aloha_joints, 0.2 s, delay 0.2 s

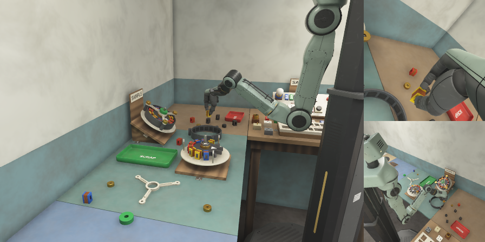R joints -39 -1 125 -33 -84 36, 515 216 126, 24 -2 -97, 97 -9 24, 8, tips 20 36 148, 21 73 150, 8 54 76, -14 52 67. Torso joints 654. Base. Camera -581 990 512, 83 -46 -32, -48 -87 0
[-0.685, -0.019, 2.181, -0.577, -1.461, 0.624, 0.07, 0.020, 0.036, 0.148, 0.021, 0.073, 0.150, 0.008, 0.054, 0.076, -0.014, 0.052, 0.067, 0.654, 0.000, 0.000, 0.000]

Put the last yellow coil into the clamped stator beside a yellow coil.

[-0.718, -0.134, 2.328, -0.386, -1.391, 0.411, 0.00, 0.021, 0.045, 0.146, 0.022, 0.066, 0.148, 0.008, 0.053, 0.077, -0.014, 0.052, 0.067, 0.654, 0.000, 0.000, 0.000]
